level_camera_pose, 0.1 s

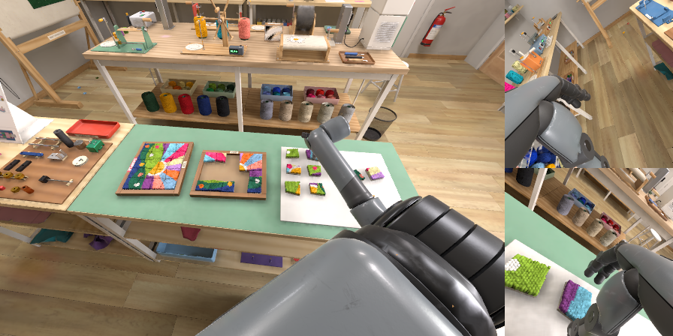R 267 583 585, 0 100 0, 20 0 98, 67, tips 17 4 124, 27 88 125, 6 88 125, -13 40 66. L -633 323 46, 0 100 -1, 99 0 15, 96, tips 17 13 122, 29 -106 123, 6 -107 125, -18 -107 121. Base. Head -31 50. Camera 631, 0 77 64, 100 0 0
R567646396500600500520500598067t500500500i500500500m500500500r500500500 L342581261500600499599500515096t500500500i500500500m500500500r500500500 B500500500 E500500

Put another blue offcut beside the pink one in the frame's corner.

R566649396500600500520500598062t500502500i500497500m500497500r500501500 L342581262
